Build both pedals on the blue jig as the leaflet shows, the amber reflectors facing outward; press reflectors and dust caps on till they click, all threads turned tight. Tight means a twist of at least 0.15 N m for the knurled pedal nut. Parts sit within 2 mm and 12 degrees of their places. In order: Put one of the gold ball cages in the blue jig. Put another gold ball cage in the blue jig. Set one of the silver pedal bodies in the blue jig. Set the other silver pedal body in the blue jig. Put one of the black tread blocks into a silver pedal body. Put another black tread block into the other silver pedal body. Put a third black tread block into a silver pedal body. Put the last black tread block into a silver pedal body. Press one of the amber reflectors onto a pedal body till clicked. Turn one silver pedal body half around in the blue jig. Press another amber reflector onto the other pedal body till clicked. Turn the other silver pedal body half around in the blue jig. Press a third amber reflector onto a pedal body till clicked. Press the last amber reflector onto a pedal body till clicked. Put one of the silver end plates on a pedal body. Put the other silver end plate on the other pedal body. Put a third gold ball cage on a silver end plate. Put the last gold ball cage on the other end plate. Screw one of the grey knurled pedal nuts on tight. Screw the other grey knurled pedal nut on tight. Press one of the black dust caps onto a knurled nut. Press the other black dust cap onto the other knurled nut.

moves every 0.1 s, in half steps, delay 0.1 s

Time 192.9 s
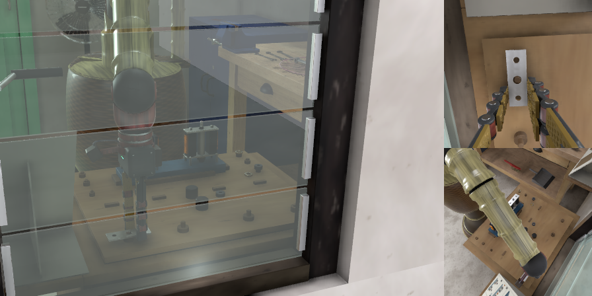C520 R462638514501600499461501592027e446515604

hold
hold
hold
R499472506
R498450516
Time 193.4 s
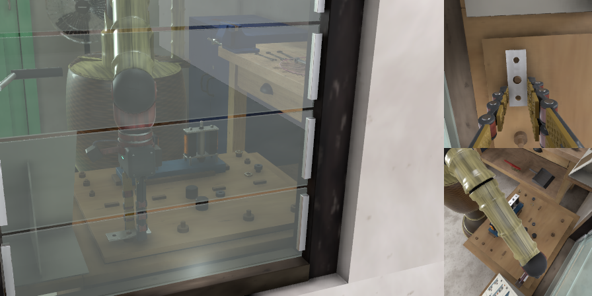C520 R462638514501600499461501592027e446515604

R497434544
R497440576
R497446596
R495452602
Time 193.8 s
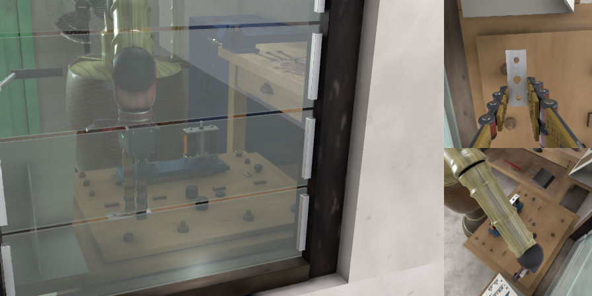C520 R461628521501600498461502592027e445502611

R495458602
R495458602
R497458602
R496456604
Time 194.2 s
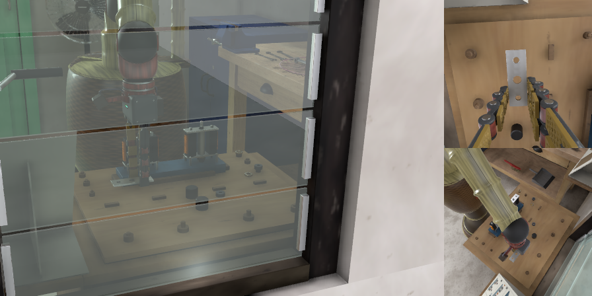C520 R460620542501600498461502592027e444486625

R494456604
R494456604
R495458602
R495458602
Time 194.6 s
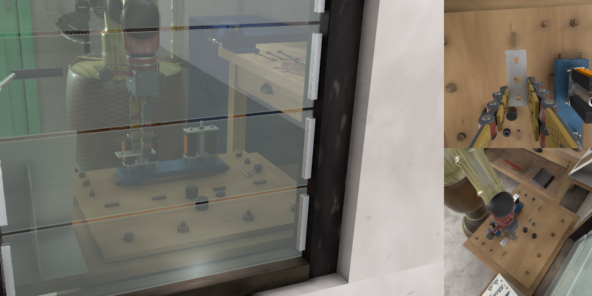C520 R459611562501600498461502592027e443472640

R495458602
R495460598
R494476588
R494496570
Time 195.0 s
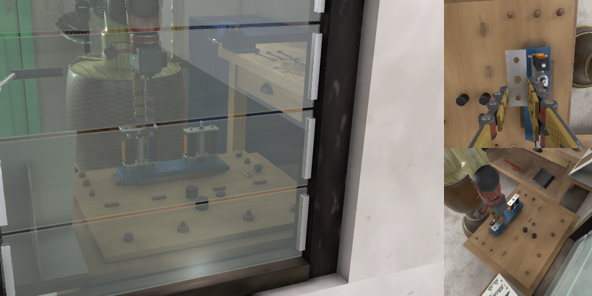C520 R459604583501600498461502592027e441462658

R497514542
R500518516
R500514504
hold
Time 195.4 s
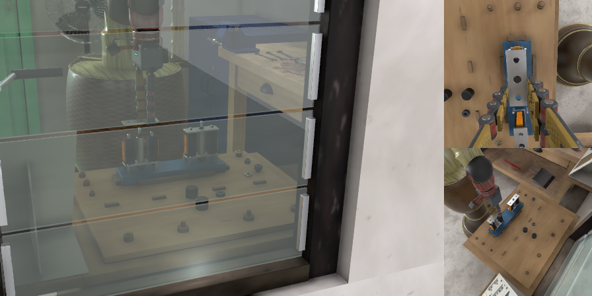C520 R458605592501600499461501592027e440461662

R498496504
hold
hold
hold
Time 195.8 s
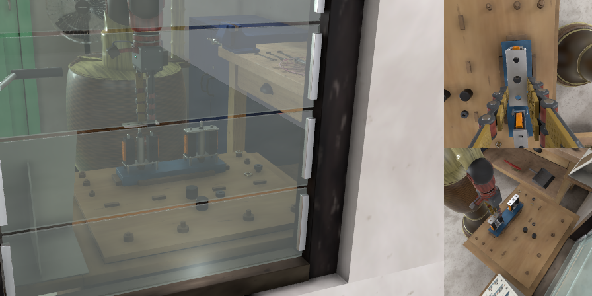C520 R458606592501600499461501592027e440461662

hold
hold
hold
R496496502
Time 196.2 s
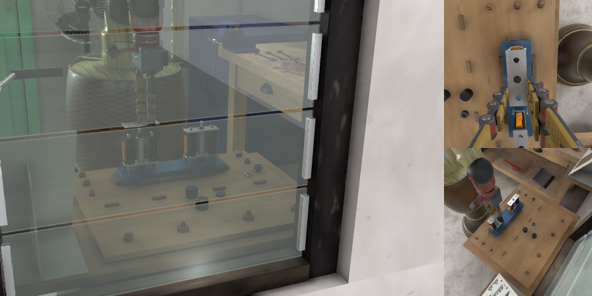C520 R458606592501600499461501592027e440461662

R496496500
hold
hold
hold
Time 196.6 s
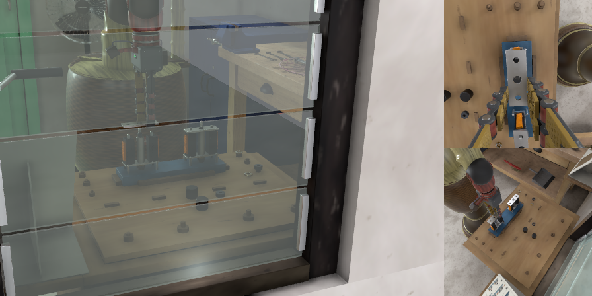C520 R458606592501600499461501592027e440461662

R498504502
R498512502500498500500
R498518502
R498520502
R498520502
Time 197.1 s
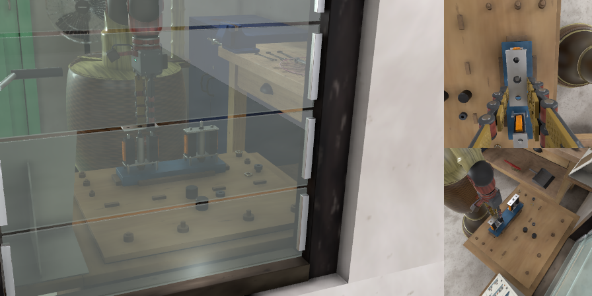C520 R458609592501600499460501592027e440462660

R498518502
R500514502
R500510502
R500504502
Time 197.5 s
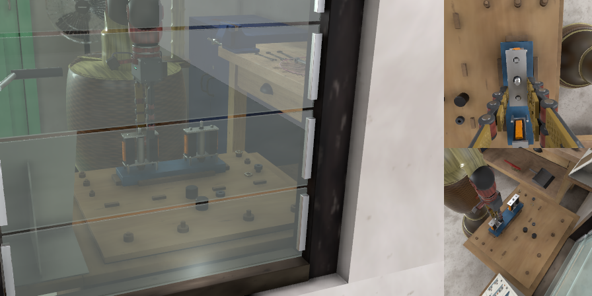C520 R458613592501600499460501592027e441464658

R498500502
R498498502
hold
hold
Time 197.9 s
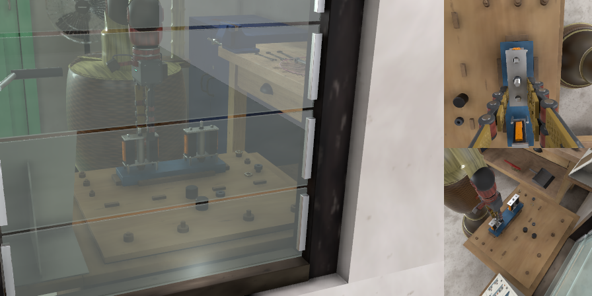C520 R458614592501600499460501592027e441464657

R498498502500500500510
hold
hold
hold
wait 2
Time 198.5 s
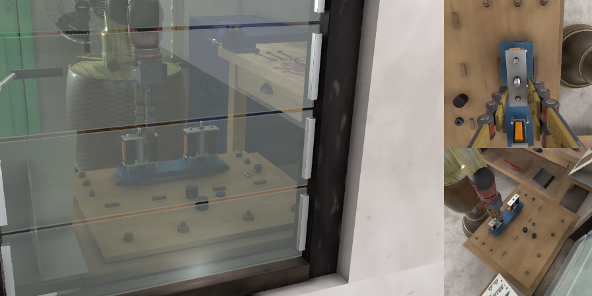C520 R458614592501600499460501592033e441464657

R500494500
R504472500
R514450504500498500496
R549450508500494500500
